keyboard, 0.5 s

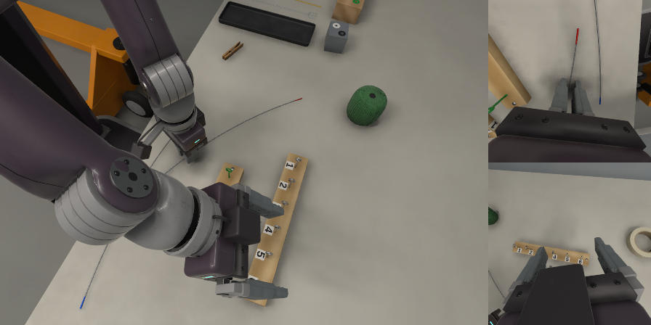R 50 401 76, 70 72 -5, -2 -5 -100, 94. L -101 565 307, 1 100 0, -67 0 74, 14. Camera 577, 3 89 45, 100 -3 0

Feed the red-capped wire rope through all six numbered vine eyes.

L> f1 s1 x3
